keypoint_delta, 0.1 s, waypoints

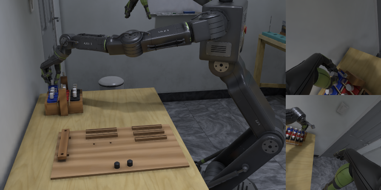R -23 226 1587, 0 100 0, -93 0 36, 96, tips 15 -12 123, 21 106 124, 4 106 125, -13 107 122, -28 104 102. L -417 498 1413, 0 100 -3, 97 0 -23, 7, tips 14 -34 124, 23 -56 125, 6 -57 126, -10 -43 56, -22 -41 51. Base. Camera 611, 0 37 93, 100 0 0

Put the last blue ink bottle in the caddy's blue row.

R500500500500500500500500500t500500500 L500512499492499504506499501t500489497i499504499m500506497r500500500l500500500 B500501500
